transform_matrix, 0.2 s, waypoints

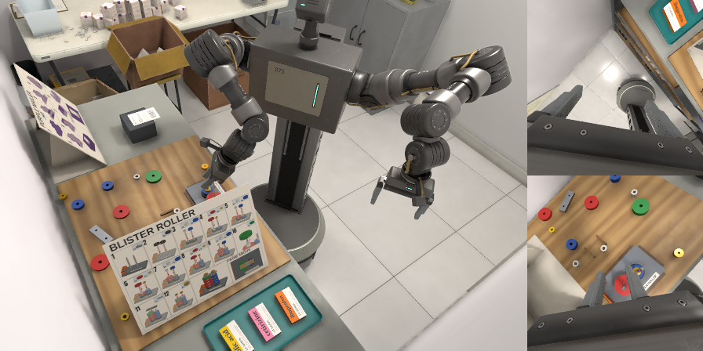R 502 -162 160, 18 -50 -85, -94 -34 0, 36. L 478 416 315, 0 0 -100, 0 -100 0, 110. Base. Camera 1188 245 1090, -63 -19 -75, -37 93 8
right matrix: 0.292 -0.939 0.183 0.502 -0.797 -0.344 -0.496 -0.162 0.529 -0.001 -0.849 0.160; gripper: 0.036
left matrix: 1.000 0.001 0.001 0.478 0.001 -1.000 -0.001 0.416 0.001 0.001 -1.000 0.315; gripper: 0.110
base: 0.000 0.000 0.000

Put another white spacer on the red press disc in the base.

right matrix: 0.178 -0.979 0.094 0.526 -0.865 -0.202 -0.459 -0.193 0.468 0.001 -0.884 0.136
left matrix: 1.000 0.001 0.000 0.479 0.001 -1.000 0.000 0.415 0.000 0.000 -1.000 0.315
